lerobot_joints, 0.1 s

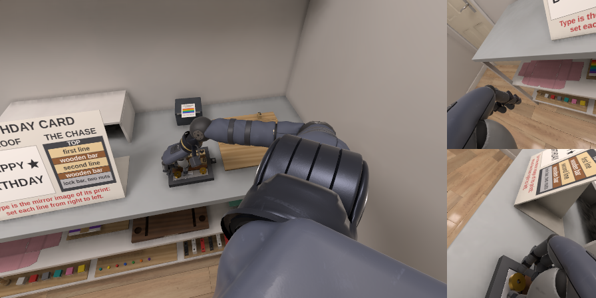R joints -6 59 -9 105 68 -50 -21, 447 -366 35, -1 -1 -100, 84 54 -1, 15, tips 15 26 124, 15 68 125, 7 43 70, -10 41 62, -21 40 56. L joints 57 46 -70 95 38 -62 54, 611 227 100, 0 0 -100, -100 0 0, 96, tips 15 12 123, 21 -106 124, 4 -106 125, -13 -107 122, -28 -104 102. Torso joints 795. Base. Head -60 48. Camera 89 -69 655, 33 -58 -75, -87 -50 0
{"right_j1.pos": -6.3, "right_j2.pos": 59.3, "right_j3.pos": -8.6, "right_j4.pos": 104.6, "right_j5.pos": 68.5, "right_j6.pos": -49.6, "right_j7.pos": -20.5, "right_grip.pos": 15, "right_thumb_x.pos": 15.3, "right_thumb_y.pos": 25.8, "right_thumb_z.pos": 124.3, "right_index_x.pos": 15.3, "right_index_y.pos": 68.1, "right_index_z.pos": 125.1, "right_middle_x.pos": 6.9, "right_middle_y.pos": 43.2, "right_middle_z.pos": 69.8, "right_ring_x.pos": -9.6, "right_ring_y.pos": 41.2, "right_ring_z.pos": 62.2, "right_little_x.pos": -21.2, "right_little_y.pos": 39.8, "right_little_z.pos": 56.4, "left_j1.pos": 57.0, "left_j2.pos": 46.2, "left_j3.pos": -70.5, "left_j4.pos": 95.0, "left_j5.pos": 38.3, "left_j6.pos": -62.3, "left_j7.pos": 53.7, "left_grip.pos": 100, "left_thumb_x.pos": 15.1, "left_thumb_y.pos": 12.0, "left_thumb_z.pos": 123.1, "left_index_x.pos": 21.1, "left_index_y.pos": -105.6, "left_index_z.pos": 124.2, "left_middle_x.pos": 4.0, "left_middle_y.pos": -106.2, "left_middle_z.pos": 125.3, "left_ring_x.pos": -12.6, "left_ring_y.pos": -106.9, "left_ring_z.pos": 121.5, "left_little_x.pos": -28.2, "left_little_y.pos": -104.4, "left_little_z.pos": 102.2, "t1.pos": 795.4, "forward.pos": 0.0, "left.pos": 0.0, "turn_left.pos": 0.0, "pan.pos": -60.3, "tilt.pos": 48.3}

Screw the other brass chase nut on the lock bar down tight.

{"right_j1.pos": 2.7, "right_j2.pos": 59.9, "right_j3.pos": -14.3, "right_j4.pos": 95.5, "right_j5.pos": 87.7, "right_j6.pos": -58.1, "right_j7.pos": -52.5, "right_grip.pos": 16, "right_thumb_x.pos": 15.4, "right_thumb_y.pos": 25.7, "right_thumb_z.pos": 124.3, "right_index_x.pos": 14.6, "right_index_y.pos": 67.4, "right_index_z.pos": 125.1, "right_middle_x.pos": 5.9, "right_middle_y.pos": 43.2, "right_middle_z.pos": 71.2, "right_ring_x.pos": -9.6, "right_ring_y.pos": 40.2, "right_ring_z.pos": 64.3, "right_little_x.pos": -21.4, "right_little_y.pos": 39.3, "right_little_z.pos": 58.6, "left_j1.pos": 57.0, "left_j2.pos": 46.2, "left_j3.pos": -70.5, "left_j4.pos": 95.0, "left_j5.pos": 38.4, "left_j6.pos": -62.3, "left_j7.pos": 53.7, "left_grip.pos": 100, "left_thumb_x.pos": 15.0, "left_thumb_y.pos": 12.0, "left_thumb_z.pos": 123.1, "left_index_x.pos": 21.1, "left_index_y.pos": -105.6, "left_index_z.pos": 124.2, "left_middle_x.pos": 4.0, "left_middle_y.pos": -106.2, "left_middle_z.pos": 125.3, "left_ring_x.pos": -12.6, "left_ring_y.pos": -106.9, "left_ring_z.pos": 121.5, "left_little_x.pos": -28.2, "left_little_y.pos": -104.3, "left_little_z.pos": 102.2, "t1.pos": 795.4, "forward.pos": 0.0, "left.pos": -0.1, "turn_left.pos": 0.0, "pan.pos": -60.2, "tilt.pos": 48.3}
